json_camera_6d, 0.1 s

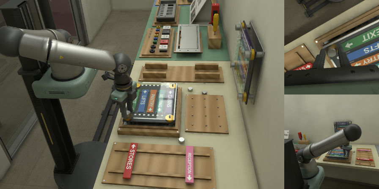R -60 70 1118, 7 81 59, 51 -54 67, 33. Base. Camera 786, -7 -81 -59
{"arm": {"position": [-0.060, 0.070, 1.118], "rotation": [-0.859, -0.247, 0.448, 0.506, -0.537, 0.675], "gripper": 0.033}, "base": [0.000, 0.000, 0.000]}

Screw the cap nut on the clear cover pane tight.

{"arm": {"position": [-0.059, 0.070, 1.118], "rotation": [-0.858, -0.248, 0.450, 0.509, -0.537, 0.673], "gripper": 0.000}, "base": [0.000, 0.000, 0.000]}
